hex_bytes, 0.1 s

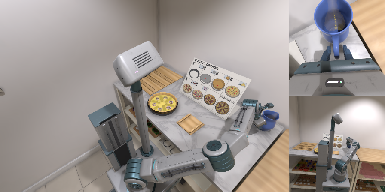R 602 770 549, 52 85 10, 21 -1 -98, 40. Base. Camera 820, -7 65 75, 99 10 0

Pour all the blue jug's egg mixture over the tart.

800800800800800800A3F800800800
